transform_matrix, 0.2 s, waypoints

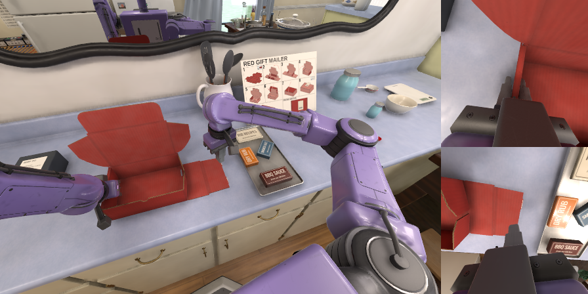R 476 -193 92, 3 -1 -100, 19 -98 2, 0. L 545 181 29, 56 1 -83, -13 -99 -9, 16. Base. Camera 121 -34 554, 63 -29 -72, -42 -91 0
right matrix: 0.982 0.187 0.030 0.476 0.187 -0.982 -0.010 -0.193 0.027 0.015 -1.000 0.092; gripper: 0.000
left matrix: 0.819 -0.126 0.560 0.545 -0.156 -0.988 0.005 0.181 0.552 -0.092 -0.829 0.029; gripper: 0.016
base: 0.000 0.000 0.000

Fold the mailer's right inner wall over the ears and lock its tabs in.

right matrix: 0.994 -0.111 0.004 0.473 -0.111 -0.994 0.018 -0.229 0.002 -0.018 -1.000 0.072
left matrix: 0.805 -0.119 0.581 0.548 -0.177 -0.983 0.044 0.182 0.566 -0.138 -0.813 0.025; gripper: 0.000
